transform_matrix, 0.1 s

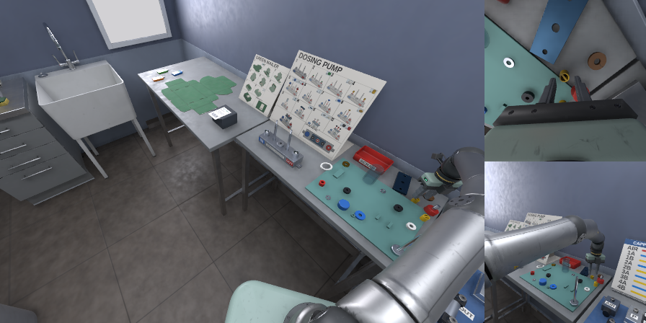R 614 -438 41, 0 0 -100, 19 -98 0, 36. Base. Camera 9 169 728, 65 17 -74, 25 -97 0
matrix: 0.982 0.188 0.003 0.614 0.188 -0.982 0.002 -0.438 0.003 -0.001 -1.000 0.041; gripper: 0.036
base: 0.000 0.000 0.000

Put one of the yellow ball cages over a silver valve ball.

matrix: 0.982 0.188 0.003 0.614 0.188 -0.982 0.002 -0.437 0.003 -0.001 -1.000 0.035
